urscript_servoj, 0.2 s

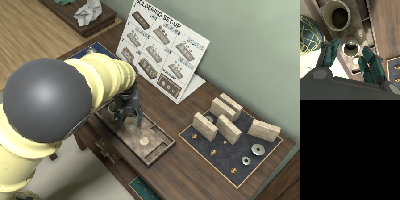R joints 155 25 10 120 -40 -44 -12, 623 -278 107, 0 0 -100, 67 -75 0, 60. Torso joints 505. Camera 199 -687 977, 49 36 -79, 60 -80 0
servoj([2.6976, 0.4318, 0.1737, 2.1016, -0.7050, -0.7599, -0.2014])
rq_move(117)
set_torso([0.505])

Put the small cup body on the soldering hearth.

servoj([2.7005, 0.4027, 0.2224, 2.0707, -0.6598, -0.8030, -0.1950])
